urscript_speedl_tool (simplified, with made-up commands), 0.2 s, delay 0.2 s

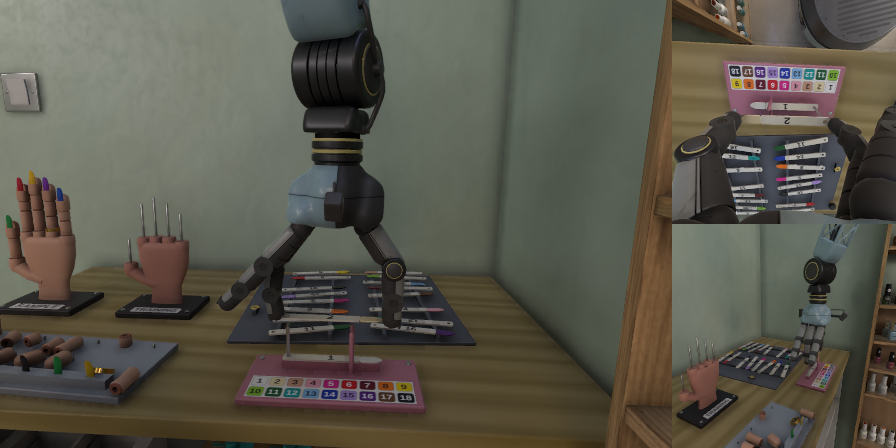R -2 191 477, -2 100 0, -100 -2 8, 121, tips 0 -72 179, 30 125 157, 0 73 179, -30 125 157. Base. Camera 284, 0 18 98, 100 0 0

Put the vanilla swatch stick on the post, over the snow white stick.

speedl(in_tool([-0.001, -0.001, 0.019, 0.00, 0.00, 0.00]), a=5)
rq_move(77)
set_thumb([0.000, 0.000, 0.000])
set_index([0.000, 0.000, 0.000])
set_middle([0.000, 0.000, 0.000])
set_ring([0.000, 0.000, 0.000])
set_base([0.000, 0.000, 0.00])
